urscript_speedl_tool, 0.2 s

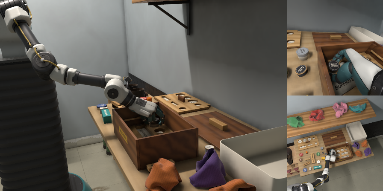R 17 435 1122, 25 91 34, 93 -12 -36, 47, tips 15 16 124, 24 79 126, 6 78 125, -10 42 56, -22 42 51. Base. Camera 476, -2 27 96, 100 6 0

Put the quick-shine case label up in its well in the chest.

speedl(in_tool([0.000, 0.000, 0.000, 0.00, 0.00, 0.00]), a=5)
rq_move(128)
set_thumb([0.000, -0.006, 0.000])
set_index([0.000, 0.000, 0.000])
set_middle([0.000, 0.000, 0.000])
set_ring([0.003, -0.009, 0.019])
set_little([0.001, -0.008, 0.014])
set_base([0.000, 0.000, 0.00])
